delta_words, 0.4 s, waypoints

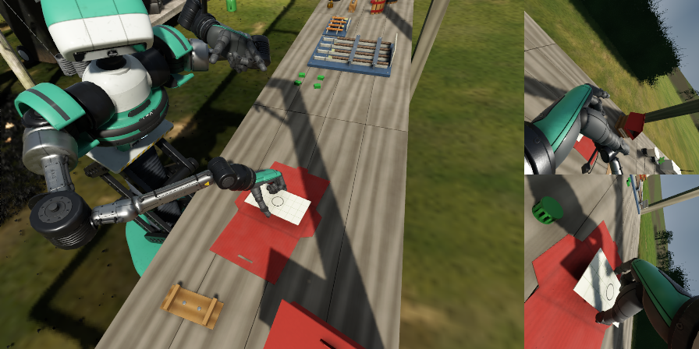R 16 674 518, 45 86 -24, 49 -1 87, 59, tips 15 -3 124, 15 98 126, 6 44 67, -10 41 59, -22 41 54. L -64 322 643, 13 17 -98, -94 -29 -17, 72, tips 15 12 123, 16 -105 124, 6 -44 74, -10 -41 66, -22 -39 60. Base. Camera 1537, -3 74 68, 100 3 0

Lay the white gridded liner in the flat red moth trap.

R down 25 away 1 tipright 1 close 14t500506501i500496501m500500500r500500500l500499501 L right 0 close 1t500500500i500500500m500500501r500501500l501500500 B500500500
